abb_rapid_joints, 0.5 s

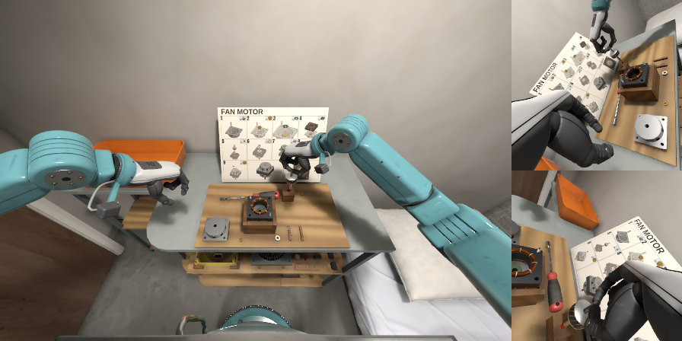R joints 54 33 -44 103 55 -77 4, 524 -119 158, 0 0 -100, 71 71 0, 0, tips 17 36 106, 20 54 108, 7 45 63. L joints 62 70 -56 136 68 -64 24, 399 207 202, 0 0 -100, -77 64 0, 12, tips 15 -27 125, 15 -66 126, 6 -43 74. Torso joints 320. Base. Head 0 47. Camera 144 0 575, 68 0 -73, 0 -100 0
T_ROB_R: MoveAbsJ [54.5,32.6,-44.3,103.2,55.2,-76.7,4.1], vmax, fine, tool0;
T_ROB_R: g_MoveTo 0.0;
T_ROB_R: Set_thumb [17.4,36.5,105.8];
T_ROB_R: Set_index [19.7,54.3,108.4];
T_ROB_R: Set_middle [6.6,44.7,63.2];
T_ROB_L: MoveAbsJ [61.8,70.2,-56.2,136.0,68.2,-64.1,24.4], vmax, fine, tool0;
T_ROB_L: g_MoveTo 12.5;
T_ROB_L: Set_thumb [15.5,-27.2,124.7];
T_ROB_L: Set_index [15.4,-66.0,125.6];
T_ROB_L: Set_middle [6.3,-43.3,74.2];
Set_torso [319.6];
Set_base [0.0,0.0,0.0];
Set_head [0.0,47.1];

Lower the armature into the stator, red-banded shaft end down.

T_ROB_R: MoveAbsJ [58.9,24.6,-48.2,117.8,49.4,-90.3,23.3], vmax, fine, tool0;
T_ROB_R: g_MoveTo 0.4;
T_ROB_R: Set_thumb [18.5,44.4,101.8];
T_ROB_R: Set_index [20.7,45.7,103.8];
T_ROB_R: Set_middle [6.6,44.2,63.6];
T_ROB_L: g_MoveTo 12.8;
T_ROB_L: Set_thumb [15.4,-26.9,124.8];
T_ROB_L: Set_index [15.3,-65.8,125.5];
T_ROB_L: Set_middle [6.2,-43.4,73.8];
Set_base [-0.1,0.0,0.0];
Set_head [0.1,47.2];
